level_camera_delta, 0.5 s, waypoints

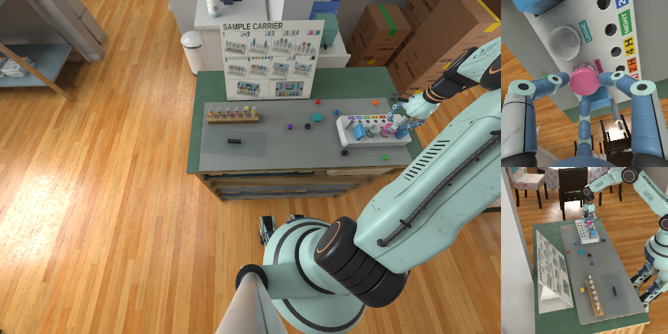R 580 564 400, 1 100 -1, 78 0 62, 47, tips 0 -32 146, 27 16 146, -27 16 146. Base. Camera 1493, 0 93 36, 100 0 0

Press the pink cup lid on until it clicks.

R500498500501500500478t500512501i489494501m510494501 B500500500
